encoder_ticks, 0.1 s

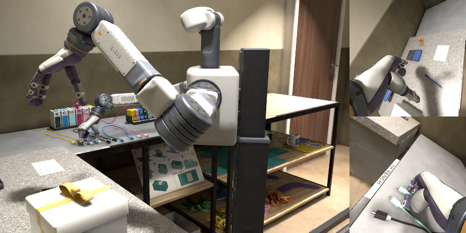R joints 66 46 -71 88 90 -56 -7, 596 -154 -4, -14 14 -98, 70 72 0, 1, tips 18 34 106, 19 56 108, 6 43 74, -10 41 66, -21 39 59. L joints 98 88 -53 108 91 -98 20, 420 460 315, 0 0 -100, -100 0 0, 96, tips 15 12 123, 21 -106 124, 4 -106 125, -13 -107 122, -28 -104 102. Torso joints 576. Base. Camera 38 1239 458, 11 -97 -22, -99 -12 0
2803,2569,1243,3052,3067,1415,1967,1,18,34,106,19,56,108,6,43,74,-10,41,66,-21,39,59,3159,3045,1444,3275,3086,938,2275,96,15,12,123,21,-106,124,4,-106,125,-13,-107,122,-28,-104,102,576,0,0,2048

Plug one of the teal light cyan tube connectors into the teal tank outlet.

2802,2568,1242,3049,3067,1415,1965,0,18,37,104,19,53,105,6,43,72,-10,41,64,-21,39,58,3159,3044,1444,3274,3085,937,2275,96,15,12,123,21,-106,124,4,-106,125,-13,-107,122,-28,-104,102,576,0,0,2048
